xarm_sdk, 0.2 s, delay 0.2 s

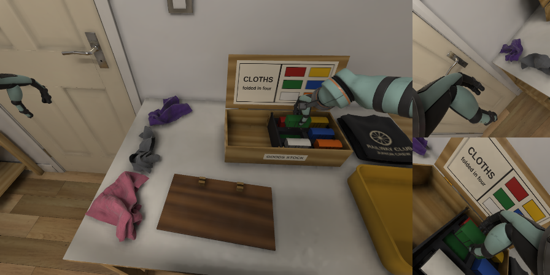R 673 -254 131, 0 0 -100, 100 7 0, 27, tips 12 19 104, 18 59 105, 3 58 106. L 540 509 242, 0 0 -100, -100 7 0, 50, tips 13 -8 105, 18 -70 106, 4 -70 105. Base. Head 5 38. Camera 159 8 563, 68 7 -73, 9 -100 -1
right.set_servo_cartesian([673.3, -254.4, 130.9, -179.9, -0.1, 94.0])
right.set_gripper_position(290)
right.move_thumb(12.2, 18.6, 104.5)
right.move_index(17.7, 59.0, 105.4)
right.move_middle(2.9, 58.5, 105.8)
left.set_servo_cartesian([539.9, 508.7, 242.3, 179.7, -0.1, -94.0])
left.set_gripper_position(525)
left.move_thumb(12.5, -7.7, 104.6)
left.move_index(18.2, -70.2, 105.7)
left.move_middle(3.8, -70.1, 105.0)
base.move(0.0, 0.0, 0.0)
head.move(5.0, 38.1)

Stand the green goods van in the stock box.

right.set_servo_cartesian([673.9, -254.9, 101.9, -180.1, 0.0, 93.8])
right.set_gripper_position(132)
right.move_thumb(13.2, 30.2, 102.3)
right.move_index(17.0, 52.2, 104.2)
right.move_middle(3.2, 53.8, 104.5)
left.set_servo_cartesian([539.8, 509.1, 242.2, 179.7, 0.0, -94.0])
left.move_thumb(12.6, -8.3, 104.5)
left.move_index(18.1, -70.2, 105.7)
left.move_middle(3.9, -69.9, 104.9)
base.move(0.0, -0.1, 0.0)
